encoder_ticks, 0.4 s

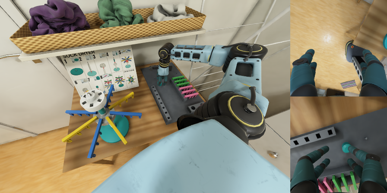R joints 99 82 -112 100 -92 77 -126, 430 -439 79, 1 -1 -100, 81 -58 2, 44, tips 19 -30 131, 19 30 131, -19 30 131, -19 -31 131. L joints 23 102 -11 123 -74 94 -60, 354 377 237, 0 0 -100, 0 -100 0, 112, tips 19 66 131, 19 -66 131, -19 -66 131, -19 66 131. Torso joints 632. Base. Head -38 54. Camera 110 -45 572, 46 -36 -81, -62 -79 0
3173,2977,775,3189,1002,2919,618,44,19,-30,131,19,30,131,-19,30,131,-19,-31,131,2304,3210,1925,3445,1207,3116,1364,112,19,66,131,19,-66,131,-19,-66,131,-19,66,131,632,0,0,2048,1616,2663

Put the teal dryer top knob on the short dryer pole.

3157,2942,740,3069,1040,2871,440,44,19,-30,131,19,30,131,-19,31,131,-19,-31,132,2305,3211,1921,3446,1206,3113,1364,112,19,66,131,19,-66,131,-19,-66,131,-19,66,131,633,0,0,2048,1617,2663
